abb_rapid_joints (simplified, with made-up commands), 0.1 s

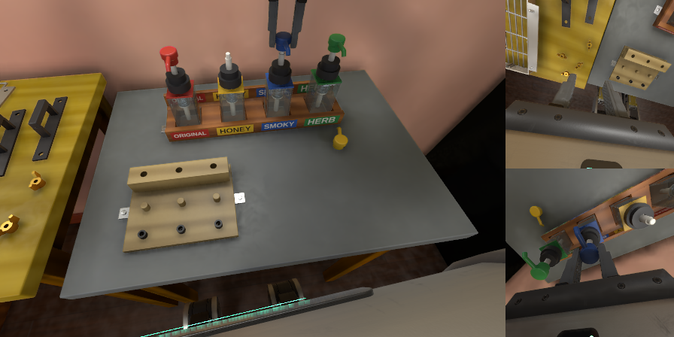R joints 103 29 -92 76 100 -98 -116, 519 -153 995, -1 0 -100, 28 96 0, 27. L joints 115 68 -83 113 112 -113 -128, 350 300 1072, 0 0 -100, 3 -100 0, 45. Torso joints 350. Base. Head -11 56. Camera 110 -14 1211, 55 -11 -83, -20 -98 0
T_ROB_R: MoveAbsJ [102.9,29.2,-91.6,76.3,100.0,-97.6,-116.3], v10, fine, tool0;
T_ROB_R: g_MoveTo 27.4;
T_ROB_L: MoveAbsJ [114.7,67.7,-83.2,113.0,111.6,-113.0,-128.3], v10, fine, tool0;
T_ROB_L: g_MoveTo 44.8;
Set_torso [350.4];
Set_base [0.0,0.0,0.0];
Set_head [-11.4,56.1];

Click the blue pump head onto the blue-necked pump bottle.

T_ROB_R: MoveAbsJ [102.3,29.3,-91.7,76.6,99.7,-97.1,-116.1], v30, fine, tool0;
T_ROB_R: g_MoveTo 0.0;
